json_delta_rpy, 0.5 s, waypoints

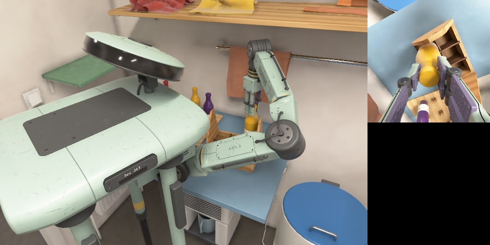R 612 -8 249, 0 0 -100, -100 7 0, 28. Base. Camera -157 -571 817, 49 67 -56, 78 -63 -6

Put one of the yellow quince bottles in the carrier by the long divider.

{"arm": {"position": {"x": -0.5, "y": -1.7, "z": -2.7}, "rotation": {"roll": -0.1, "pitch": 0.0, "yaw": 0.0}, "grip": 0.00}, "base": {"forward": 0.1, "left": 0.0, "turn_left": 0.0}}
